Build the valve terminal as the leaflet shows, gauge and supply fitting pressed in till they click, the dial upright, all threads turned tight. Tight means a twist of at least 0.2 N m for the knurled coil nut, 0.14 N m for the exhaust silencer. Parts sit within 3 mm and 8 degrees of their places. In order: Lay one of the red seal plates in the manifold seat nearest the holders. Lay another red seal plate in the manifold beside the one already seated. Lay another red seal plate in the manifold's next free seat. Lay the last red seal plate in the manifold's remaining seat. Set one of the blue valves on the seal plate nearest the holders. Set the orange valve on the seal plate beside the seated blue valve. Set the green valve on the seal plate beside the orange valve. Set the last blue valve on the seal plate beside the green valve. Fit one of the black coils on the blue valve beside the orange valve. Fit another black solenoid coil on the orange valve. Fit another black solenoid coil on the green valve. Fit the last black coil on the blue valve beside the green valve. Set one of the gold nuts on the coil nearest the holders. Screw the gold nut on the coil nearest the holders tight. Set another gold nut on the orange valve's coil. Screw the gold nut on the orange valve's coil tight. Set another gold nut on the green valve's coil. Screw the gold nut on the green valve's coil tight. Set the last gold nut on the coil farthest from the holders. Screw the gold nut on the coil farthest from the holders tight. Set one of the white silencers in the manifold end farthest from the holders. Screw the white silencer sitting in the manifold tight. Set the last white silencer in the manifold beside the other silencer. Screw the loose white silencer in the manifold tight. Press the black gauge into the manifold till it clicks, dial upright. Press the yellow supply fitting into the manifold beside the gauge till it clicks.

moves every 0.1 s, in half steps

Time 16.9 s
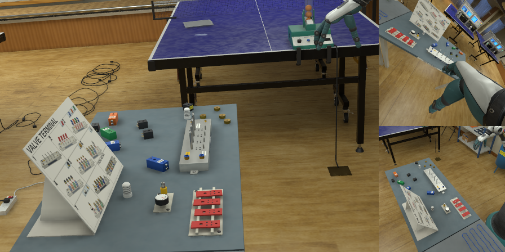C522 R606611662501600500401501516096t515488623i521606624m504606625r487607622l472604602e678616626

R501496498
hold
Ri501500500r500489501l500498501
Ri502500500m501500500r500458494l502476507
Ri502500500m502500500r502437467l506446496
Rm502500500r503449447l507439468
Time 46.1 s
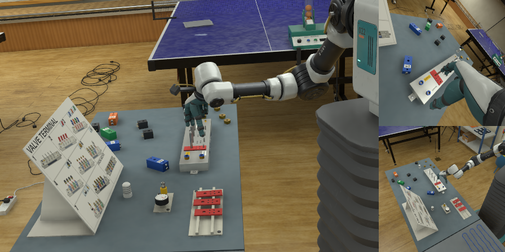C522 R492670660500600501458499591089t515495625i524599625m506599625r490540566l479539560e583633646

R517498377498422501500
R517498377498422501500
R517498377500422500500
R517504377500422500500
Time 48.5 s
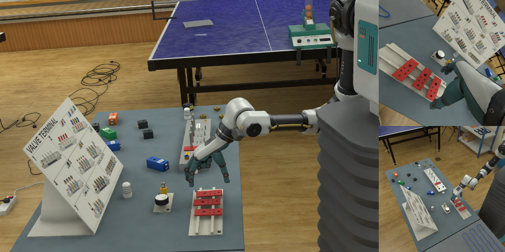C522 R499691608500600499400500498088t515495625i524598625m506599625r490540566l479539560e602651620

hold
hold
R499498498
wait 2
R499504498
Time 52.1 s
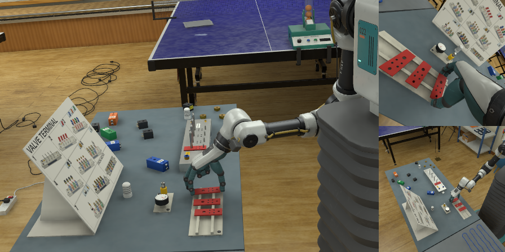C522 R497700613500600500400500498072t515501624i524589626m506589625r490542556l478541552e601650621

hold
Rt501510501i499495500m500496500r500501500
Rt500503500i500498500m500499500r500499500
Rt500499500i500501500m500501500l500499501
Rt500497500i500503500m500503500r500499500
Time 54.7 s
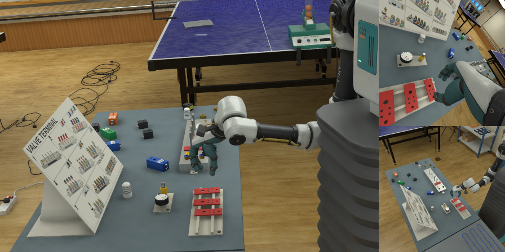C522 R497684612500600500430500572040t515519624i524574625m506574625r490540566l478539560e592655599

R499504498501574498500m500501500
R499508498502574499500
R501512496500570500500
R501520496500558500500
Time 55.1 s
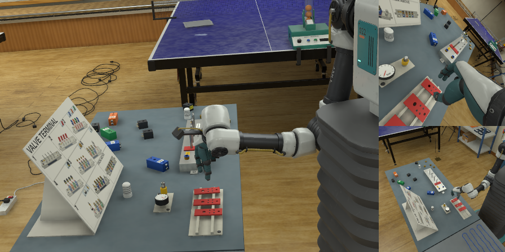C522 R497686612500600500477500597040t515519625i524574626m506575625r490540566l478539560e582654590

R499526498500544500500
R502522499500524500500
R502512499500508500500
R502504499
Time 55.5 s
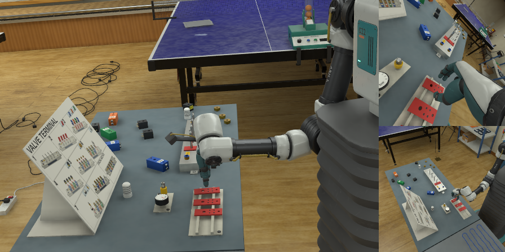C522 R497691612500600500499500600040t515519625i524574626m506574625r490540566l478539560e577653588

hold
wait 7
R503498497
hold
hold
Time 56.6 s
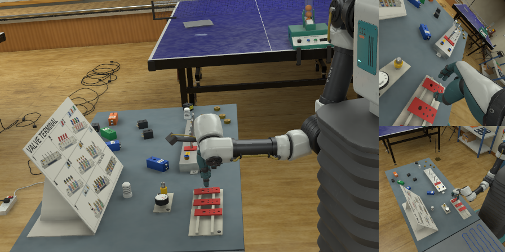C522 R498691612500600500498500600040t515519625i524574626m506574625r490540566l478539560e578653588

hold
R502502499
R502510499
R502520501
R502526501
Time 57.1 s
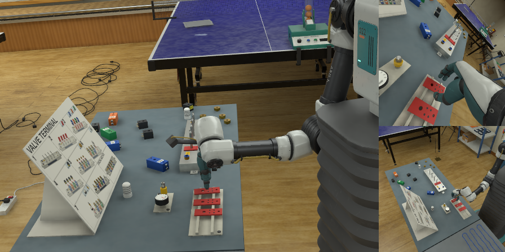C522 R498694613500600500498500600040t515519625i524574626m506574625r490540566l478539560e578653588

R502528499499500498500
R501524498
R499516498
R501508498
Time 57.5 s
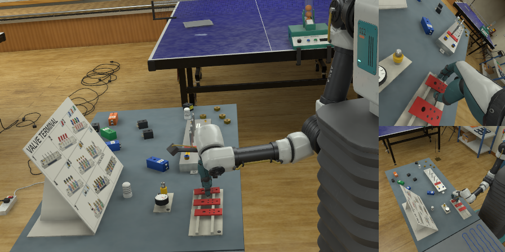C522 R498699613501600500498500600040t515519625i524574626m506574625r490540566l478539560e578653589

R501502498
hold
hold
hold
Rt500512500i500487500m500489500
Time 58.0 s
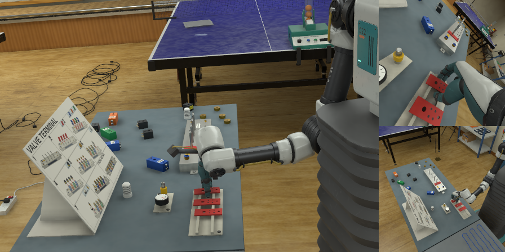C522 R498700613501600500498500600040t515519625i524574626m506574625r490540566l478539560e578653589

Rm500488500
Rt500512500i500491500m500488500
Rt500505498i499497498m500500499
Rt501513496i499495498m499498498r500500498l501500498
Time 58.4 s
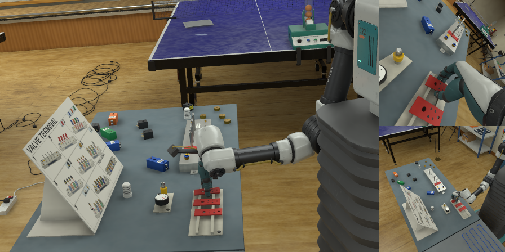C522 R498700613501600500498500600028t515523626i524566626m507567627r490540566l478539560e578653589

Rt502519494i498492497m499495496r500500497
R500490500t502519495i499491498m499492497l501501497
R500476500i499489497r500500497
R499452498i499489497r500500497l501500498
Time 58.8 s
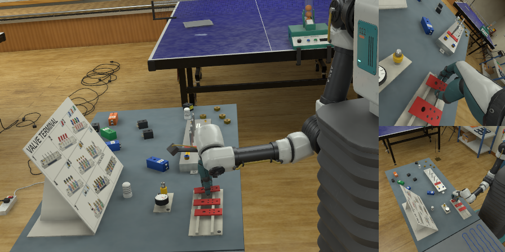C522 R498698613501600500498500600027t515526624i524567626m506568625r490540563l479540557e578653589

R502428499r500500497l500500498
R498410507
R493402521r500500497l500500498
R481408544
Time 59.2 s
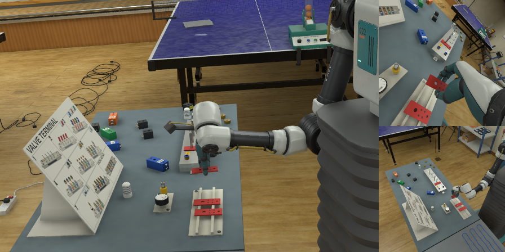C522 R497683614500600500498500600027t515526624i524567626m506568625r490540560l479540555e575652591

R467428571500502500500r500501497l500501498
R457452594
R452476608500504500500
R455490618r499501499l500501499
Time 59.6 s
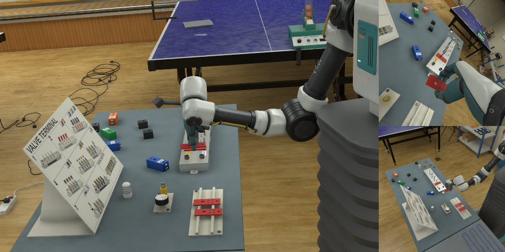C522 R489670634501600499500501600027t515526624i524567626m506568625r490541557l478541552e565647609

R462494620502502501500
R475496623502504501500
R492496624501504502500r500502499
R509496624
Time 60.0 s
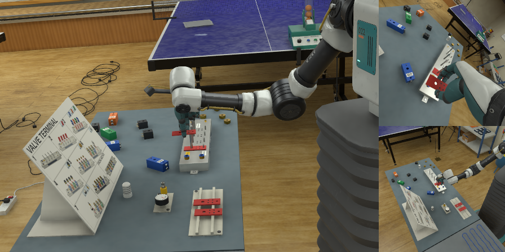C522 R483670661501600500503500600027t515526624i524567626m506568625r490542556l478542552e561638628

R523496624501502502500
R529496625501504502500
R533498622502504501500
R528504598
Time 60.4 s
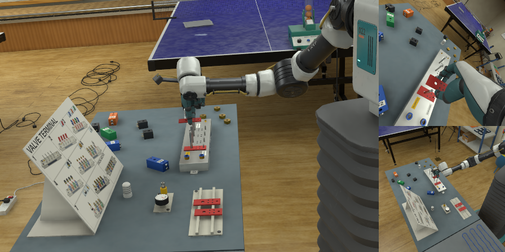C522 R488670689500600500505500600027t515526624i524567626m506568625r490543556l478542551e567627646

R519518555500502500500
R507524519
R502518501
R501508498
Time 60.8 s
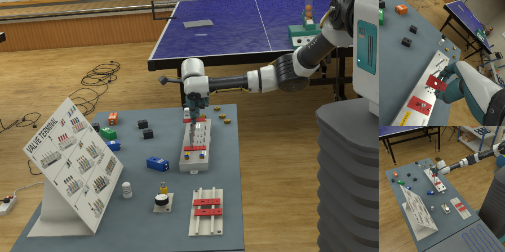C522 R491675696500600499506501600027t515526624i524567626m506568625r490543556l478542551e568626648

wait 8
R501496498
hold
hold
hold
hold
hold
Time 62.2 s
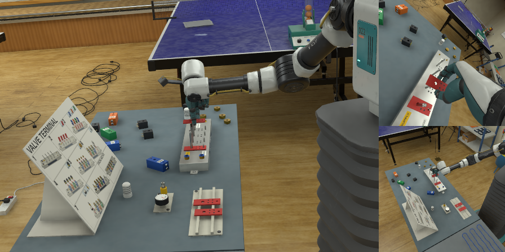C522 R491675696500600500506500600027t515526624i524567626m506568625r490543556l478542551e568626647

R502498499502502499500
R505502503502504499500
R504504501500504500500
R502504499
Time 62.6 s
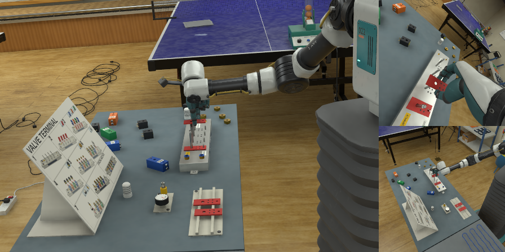C522 R491676697500600500507500600027t515526624i524567626m506568625r490543556l478542551e567627647

R501504498
R501504498
R501504498
R501502498
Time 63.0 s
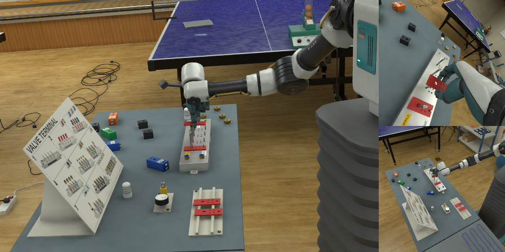C522 R491678697500600500508500600027t515526624i524567626m506568625r490543556l478542551e567627646

hold
hold
hold
hold
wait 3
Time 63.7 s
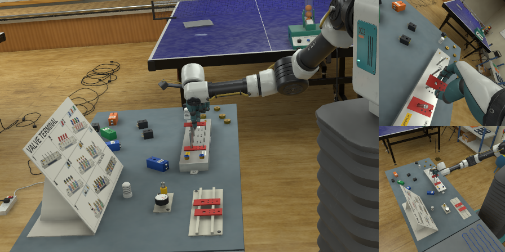C522 R491678697500600500508500600027t515525624i524567626m506568625r490543556l478542551e567627646

R502506499
R501512498
R501510498
hold
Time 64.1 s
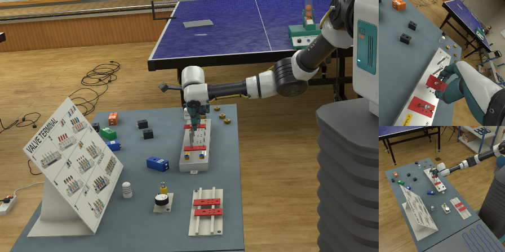C522 R491681697500600500508500600027t515525624i524567626m506568625r490543556l478542551e566628645

hold
hold
hold
hold
hold
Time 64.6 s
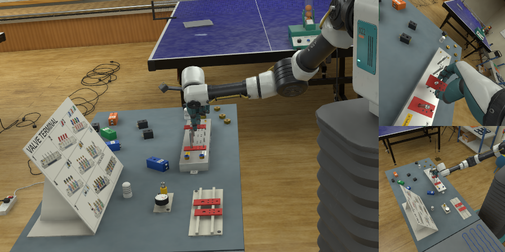C522 R491681697500600500508500600027t515525624i524567626m506568625r490543556l478542551e566628645

R501514498
R501532498t503519495i498489497m500492497l500500499
R502542499
R501540498
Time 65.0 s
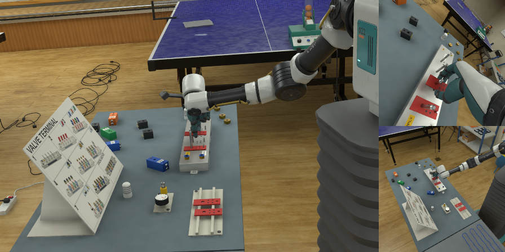C522 R491688697500600500508500600027t515525624i524567625m506568625r490543556l478542551e565630641

R501530498
R501522498
R502512499
R502506499
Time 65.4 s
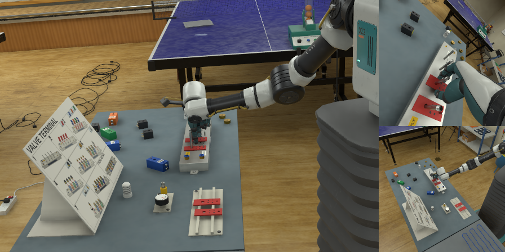C522 R491693697500600500508500600027t515525625i524567625m506567625r490543556l478542551e563631639

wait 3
Rt501510498i499495499m500496499
Rt500501500i500500501m500499500
Rt500498500i500502500m500502500
Rt500496500i500504500m500504500
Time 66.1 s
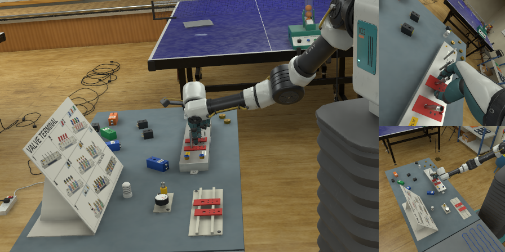C522 R491693697500600500508500600030t515523625i524568626m506568625r490543556l478542551e562632638

Rt500495499i500508499m500507500r500499502l500499501
R501498498t500495499m500505500r500496504l501498505
Rt500497500i500504500r500499505l501499504
Rt500500501i500501500r500499503l501498504
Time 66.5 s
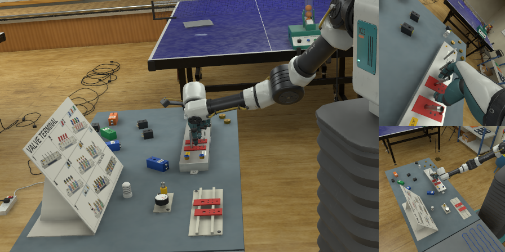C522 R491694697500600500508500600041t515518624i524574625m506574625r490541559l478540553e562632638

Rt500501500r500501504l501499504
hold
Rr500501503l500501503
Rt500501500r500500502l500500502
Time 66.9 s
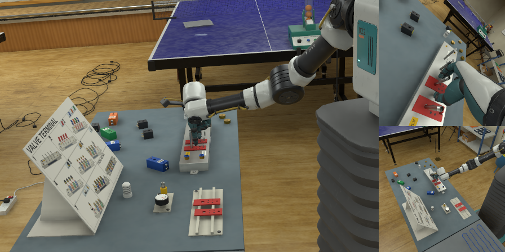C522 R491694697500600500508500600041t515519624i524575625m506574625r490541563l479539558e562632638

Rt500501500
R503490497r500499501
R503476497r500499501
R502454499
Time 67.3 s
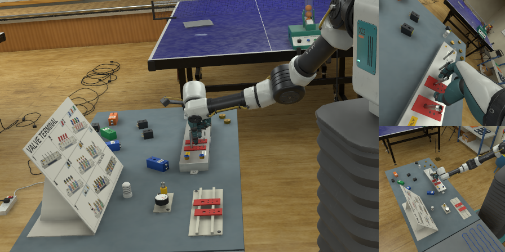C522 R491692697500600500508500600040t515519624i524574625m506574625r490541565l479539560e563631639

R502428499
R500412494
R501404487
R497422459500496500500
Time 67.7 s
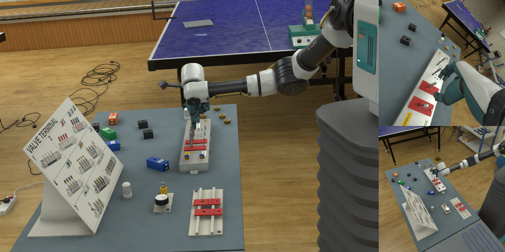C522 R491675696500600500508500600040t515519624i524575625m506574625r490540566l479539560e567627647

R490458416500492500500
R485486384499488498500
R481494375500488500500
R481496375500488500500
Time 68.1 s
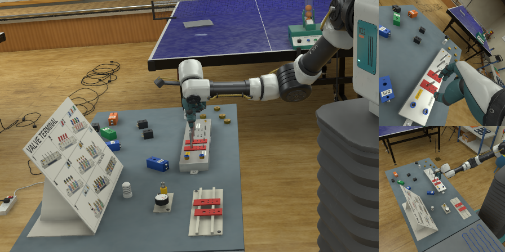C522 R488670675500600501500499600040t515519624i524575625m506574625r490540566l479539560e568633640

R481498375500488500500
R481498377500488500500
R483498376500488500500
R484498378499488498500
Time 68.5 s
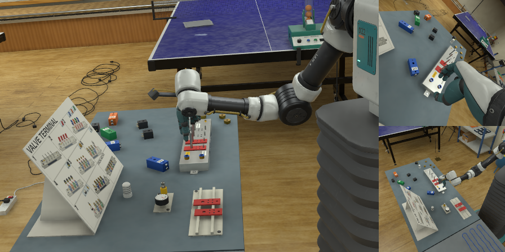C522 R484670651500600501492499600040t515519624i524575625m506574625r490540566l479539560e563643620

R483498376498488501500
R483498382498488501500
R486498394500488500500
R488496418500492500500
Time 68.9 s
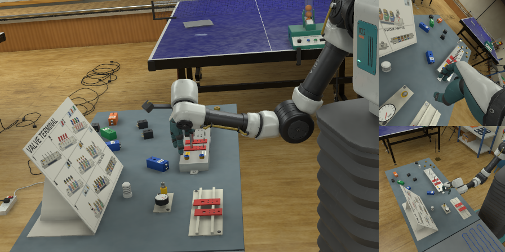C522 R479670623500600501482499598040t515519624i524575625m506574625r490540566l479539560e560646598

R494498446500494500500
R499498471
hold
hold
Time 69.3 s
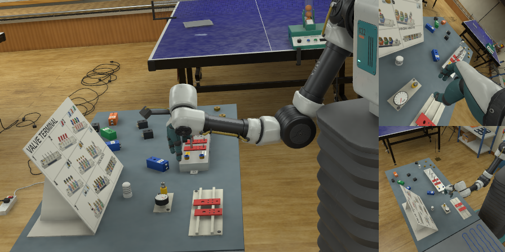C522 R478670616500600501480499598040t515519624i524575625m506574625r490540566l479539560e559646591

R502496499
hold
B500503498
B502513491
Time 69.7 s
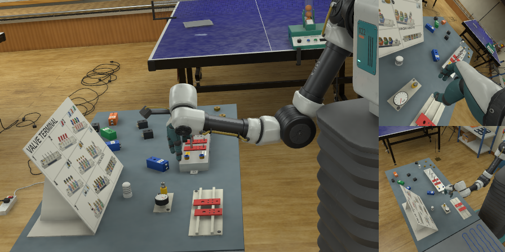C522 R478670616500600500480500598040t515519624i524575625m506574625r490540566l479539560e560646591

B504527481
B506540472
B508550465
B510557460
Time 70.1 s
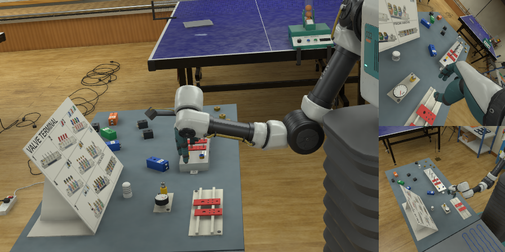C522 R483670611500600500486500599040t515519624i524575625m506574625r490540566l479539560e564646577

B510560458
B510558459
B509552463
B507545468
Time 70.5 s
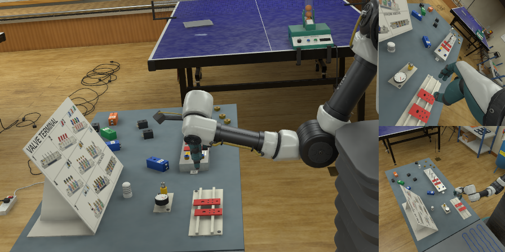C522 R492670599500600501499499600040t515519624i524575625m506574625r490540566l479539560e568646559

B505534476
B503520485
hold
hold
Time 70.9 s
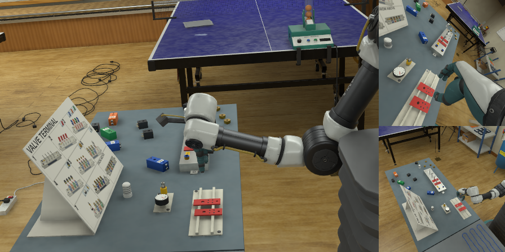C522 R496670593500600501505499600040t515519624i524575625m506574625r490540566l479539560e569646551

hold
hold
hold
hold
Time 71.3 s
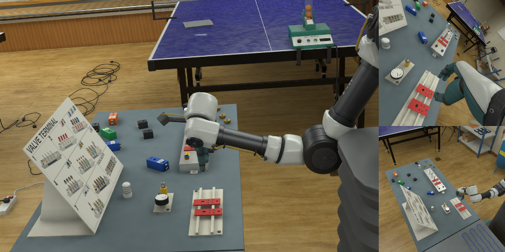C522 R496670595500600500505500600040t515519624i524575625m506574625r490540566l479539560e569646551

hold
hold
hold
R502508499
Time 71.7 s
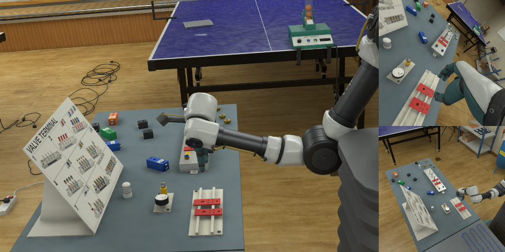C522 R496670595500600500505499600040t515519624i524575625m506574625r490540566l479539560e569646551

R501524498
R502546499
R502562501
R503566503498502501500
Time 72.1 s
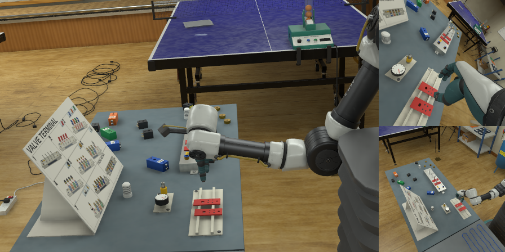C522 R496680595501600500505499600040t515519624i524575625m506574625r490540566l479539560e571647550

R503560503
R502542501
R502524499
R501508498
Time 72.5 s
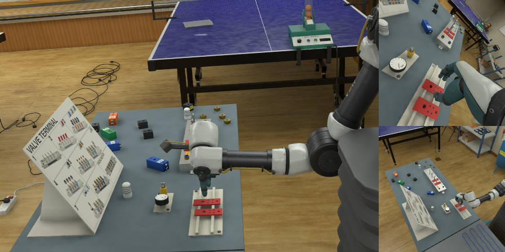C522 R497690596500600499506500600040t515519624i524575625m506574625r490540566l479539560e573648550

hold
hold
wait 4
R499502498t500499500
R499510498
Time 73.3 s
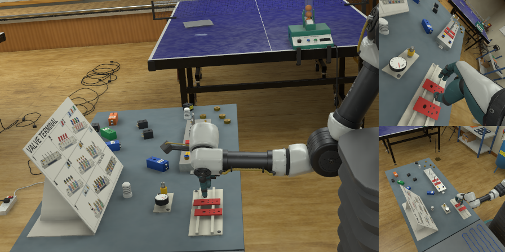C522 R497691596500600500506500600040t515519624i524575625m506574625r490540566l479539560e573648550

R499520496501498502500
R499526496
R501528498
R501524498
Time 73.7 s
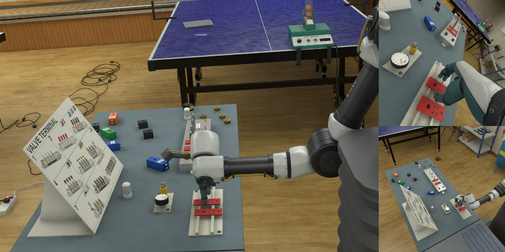C522 R496696596500600500505500600041t515519624i524575625m506574625r490540566l479539560e573648550

R501516498
R501508498
hold
R502498499
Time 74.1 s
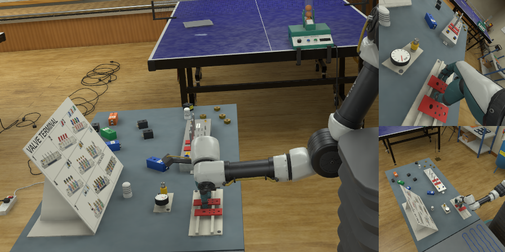C522 R496700596500600500505500600041t515519624i524575625m506574625r490540566l479539560e573648550

hold
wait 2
Rt500512500i500489500m500489500
hold
Rt500511500i500488500m500488500
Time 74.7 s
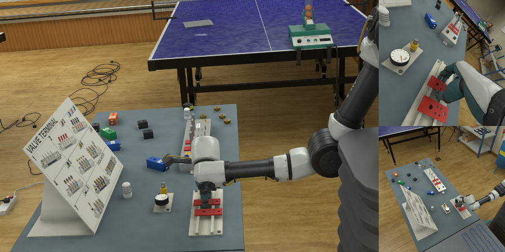C522 R496700596500600500505500600028t515524625i524568626m506567626r490540566l479539560e573648550

Rt500502499i500500499m500500499
Rt501510497i499498499m500498498r500500498l500501498
Rt502517495i499496498m500496497r500500497l501500497
R499490498t502517495i499493498m499494497l501501497
